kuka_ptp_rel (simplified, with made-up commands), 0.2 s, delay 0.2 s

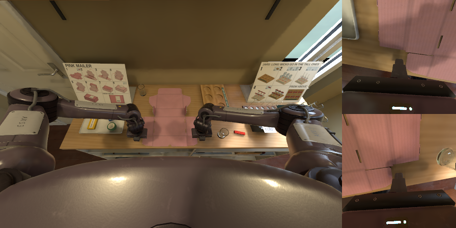R joints 58 39 -100 98 -71 -34 149, 355 -194 35, 0 -17 -99, 0 -99 17, 0. L joints 72 38 -119 101 -61 -26 153, 352 212 35, 0 17 -99, 1 -99 -17, 0. Torso joints 928. Base. Head 0 60. Camera 123 0 762, 49 0 -87, 0 -100 0

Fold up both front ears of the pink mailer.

R: PTP_REL {A1 -1.06, A2 -2.39, A3 -0.71, A4 -2.59, A5 -0.16, A6 -1.18, A7 0.60}
L: PTP_REL {A1 -1.65, A2 -2.93, A3 -0.11, A4 -2.79, A5 -0.66, A6 -0.68, A7 1.15}
L: GRIP(0.1)
